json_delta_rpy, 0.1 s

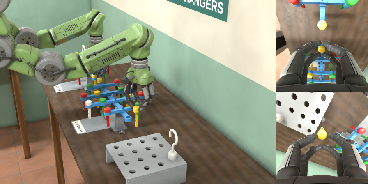R 514 -276 1012, 0 -1 -100, -51 86 -1, 19, tips 19 -17 146, 18 18 146, -18 6 142, -18 -6 142. L 493 186 974, 0 0 -100, 100 1 0, 3, tips 18 9 147, 18 -9 147, -18 -9 147, -18 10 147. Base. Camera 76 -1335 1584, 34 84 -41, 93 -38 0

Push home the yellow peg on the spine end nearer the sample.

{"right": {"position": {"x": -1.0, "y": 18.6, "z": 1.9}, "grip": 0.03}}
